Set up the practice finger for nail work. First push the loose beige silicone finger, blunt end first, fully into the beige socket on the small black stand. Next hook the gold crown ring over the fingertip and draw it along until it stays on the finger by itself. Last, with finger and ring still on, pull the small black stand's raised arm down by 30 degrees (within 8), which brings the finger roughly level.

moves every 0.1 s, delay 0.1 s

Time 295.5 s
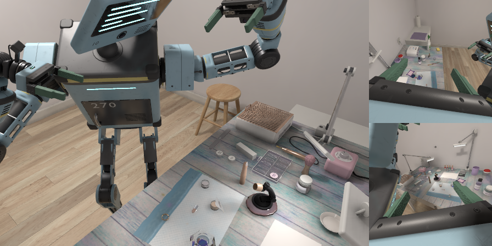C534 R422585419596526491492496400110e339642414 L525546424447542426425517563110e576587501

hold
L500501499
L501503498
L503508494501500500500
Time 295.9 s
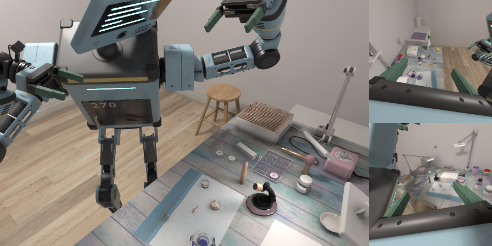C534 R422585419596526491492496400110e339642414 L525546424448542426425517563110e576587501

L505514490502499500500
L507519487503499501500
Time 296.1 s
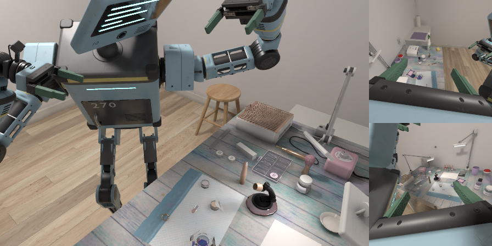C534 R422585420596526491492496400110e339642414 L525547423447542426425517563110e577588501

L508524484504499501500
L510530482505498500500
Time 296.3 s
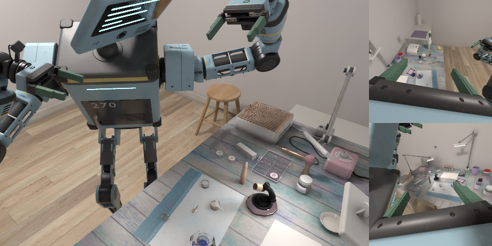C534 R422585419596526491492496400110e339642414 L527551420448543427424515563110e577590500

L511535481505497500500
L512541481505497500500
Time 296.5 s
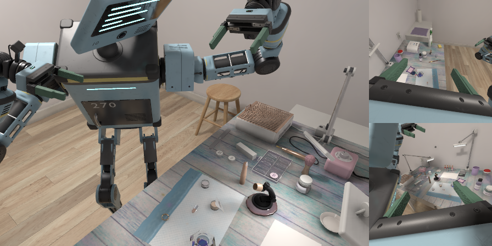C534 R422585419596526491492496400110e339642414 L529558416449546428423513563110e578593499

L513545482506497500500
Re500501500 L515550484507497500500e501525503
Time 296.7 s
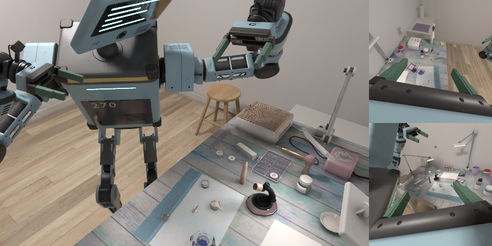C534 R422585419596526491492496400110e339642414 L532566412450549428422510561110e578598499

L515553486507496500500e500525507
L518563488508495499500e499528512
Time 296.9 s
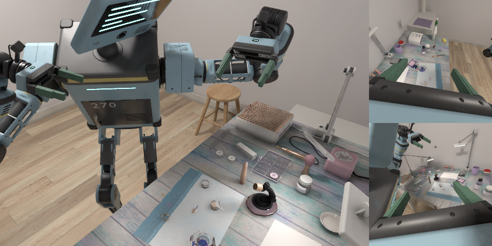C534 R422585419596526491492496400110e339642414 L534575409451551429421507560110e578603499

L518562493508495499500e498528515
L516559499508495499500e496524515
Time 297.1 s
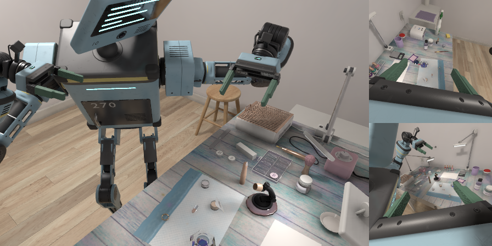C534 R422585419596526491492496400110e339642414 L538589406454556431418504558110e578609501

L515558503508495498500e495523518
L515557507508494497500e495518523
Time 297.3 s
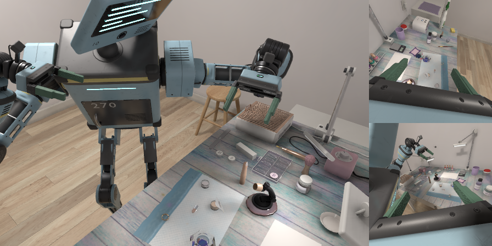C534 R422585419596526491492496400110e339642414 L542602406457560433416501555110e577615504

L515557512508494497500e493516524
L515551515508495497500e493512525
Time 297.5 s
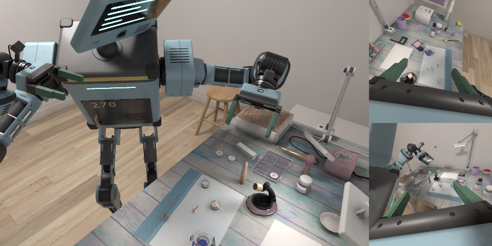C534 R422585419596526491492496400110e339642414 L545615407461565435414500551110e576619509

L514546517508495496500e493507523
L512544519508496496500e492508523
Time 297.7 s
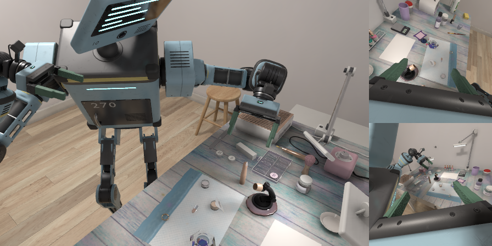C534 R422585419596526491492496400110e339642414 L548626411464569437412499548110e574622515

L511537519507496496500e492506522
L510533520507496496500e493501521
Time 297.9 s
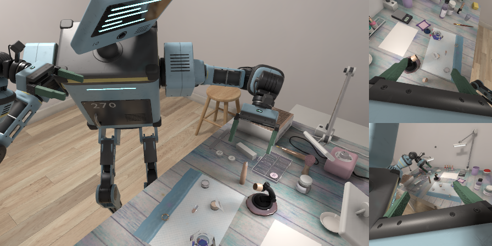C534 R422585419596526491492496400110e339642414 L551636415469573440411498545110e572624520

L509528519506497496500e494498519
L507522516505498497500e495498515
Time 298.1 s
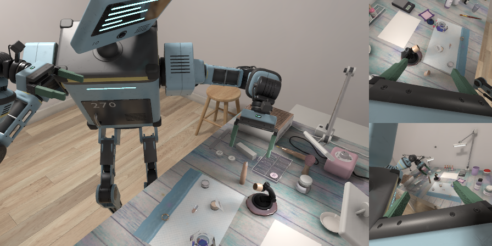C534 R422585419596526491492496400110e339642414 L553643419473577443409499542110e571624524

L506517513504498498500e495500513
L504512510503498498500e496500509
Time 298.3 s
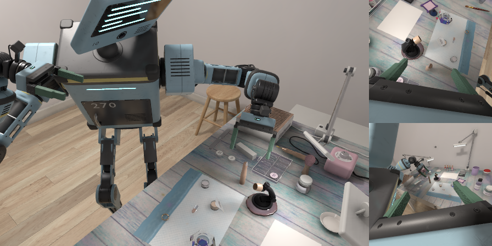C534 R422585420596526491492496400110e339642413 L554648423475580445409500541110e569624528

L502507506e498498505
L501503503
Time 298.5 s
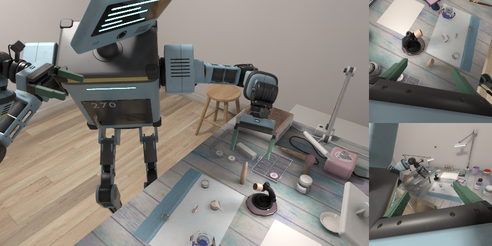C534 R422585420596526491492496400110e339642414 L555651425477581447408500539110e568624530

hold
hold
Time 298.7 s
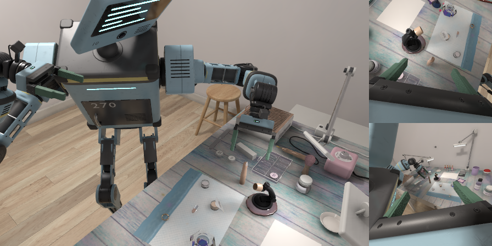C534 R422585419596526491492496400110e339642414 L556652426478582447408500539110e568623530

L499505498500500500487
L497510496500500500460
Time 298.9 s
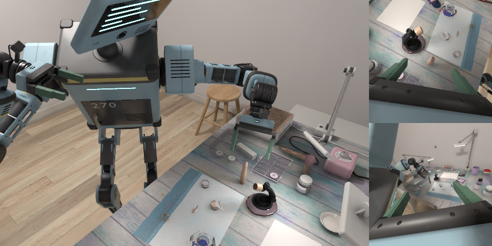C534 R422585419596526491492496400110e339642414 L556652426478582447408500539110e568623530

L495519492501500500460
L494525489501500500460
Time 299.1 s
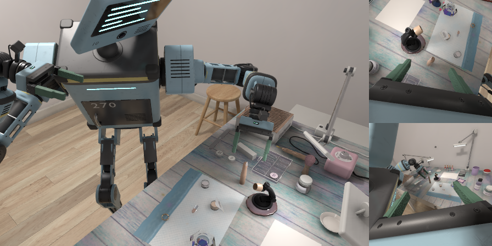C534 R422585419596526491492496400110e339642414 L555654425478582447408500539087e568623530

L494526488500500500469
L495523489500500500478
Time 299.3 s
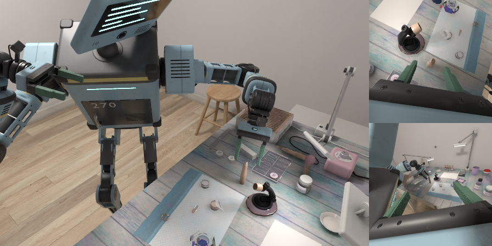C534 R422585419596526491492496400110e339642414 L554659423477582448408500539058e569623528

L495519490
L496517490
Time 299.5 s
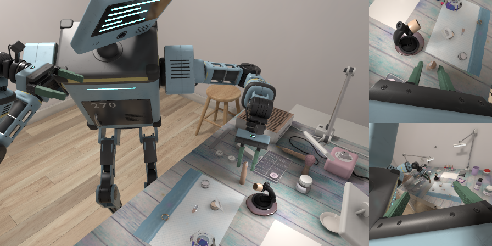C534 R422585419596526491492496400110e339642414 L553664420477582448408500539036e570622526

L497512492
L498507495
